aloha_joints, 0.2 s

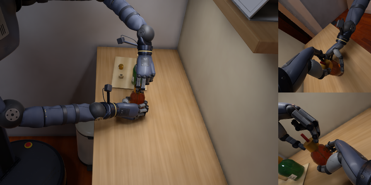R joints 42 -7 -68 46 -123 1 -122, 593 244 60, 0 94 -34, 100 0 1, 59, tips 16 9 124, 22 82 125, 4 83 124, -12 84 121, -28 80 110. L joints 83 52 -97 81 115 -48 -48, 591 242 146, 0 -1 -100, -45 89 -1, 30, tips 19 -24 124, 23 -70 125, 6 -69 125, -10 -43 56, -22 -41 51. Torso joints 795. Base. Camera 843 -598 865, -21 73 -65, 92 37 11
[1.440, 0.910, -1.698, 1.410, 2.015, -0.830, -0.836, 0.32, 0.019, -0.024, 0.124, 0.023, -0.070, 0.125, 0.006, -0.069, 0.125, -0.010, -0.043, 0.056, -0.022, -0.041, 0.051, 0.734, -0.125, -1.181, 0.809, -2.153, 0.009, -2.130, 0.61, 0.016, 0.009, 0.124, 0.022, 0.082, 0.125, 0.004, 0.083, 0.124, -0.012, 0.084, 0.121, -0.028, 0.080, 0.110, 0.795, 0.000, 0.000, 0.000]

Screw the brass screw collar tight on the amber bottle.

[1.449, 0.912, -1.706, 1.420, 1.999, -0.827, -0.811, 0.17, 0.017, -0.029, 0.123, 0.023, -0.067, 0.124, 0.006, -0.067, 0.124, -0.010, -0.043, 0.056, -0.021, -0.041, 0.052, 0.753, -0.115, -1.222, 0.814, -2.128, 0.005, -2.108, 0.46, 0.017, 0.049, 0.115, 0.020, 0.062, 0.122, 0.005, 0.071, 0.122, -0.012, 0.079, 0.121, -0.028, 0.079, 0.110, 0.795, 0.000, 0.000, 0.000]
